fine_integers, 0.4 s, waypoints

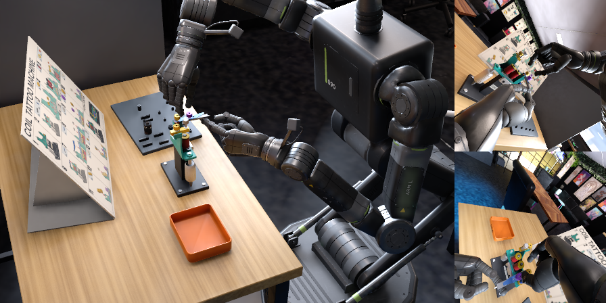R 526 -12 1044, 2 1 -100, 76 65 3, 11, tips 15 29 124, 16 65 125, 6 43 72, -10 40 64, -22 39 57. L 416 -34 976, 0 -99 13, -100 0 -2, 0, tips 33 -78 95, 28 -110 121, 6 -40 64, -10 -38 59, -22 -38 54. Base. Camera 916 1040 1798, -34 -71 -62, -90 43 0
52640,-1191,104387,13168,28372,353,1060,1514,2853,12390,1562,6488,12475,607,4337,7170,-985,4019,6391,-2159,3913,5742,41624,-3432,97614,11033,-11206,12818,0,3297,-7766,9453,2826,-10979,12146,560,-3995,6438,-972,-3777,5888,-2219,-3757,5443,0,0,0

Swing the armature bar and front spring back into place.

51500,-2202,104387,4072,31107,399,1103,1497,2847,12354,1524,6540,12446,605,4336,7101,-993,4036,6465,-2140,3911,5714,41647,-3384,97572,11027,-11191,12816,0,3298,-7763,9510,2841,-10991,12137,563,-3997,6428,-974,-3707,5889,-2195,-3800,5410,-38,41,6
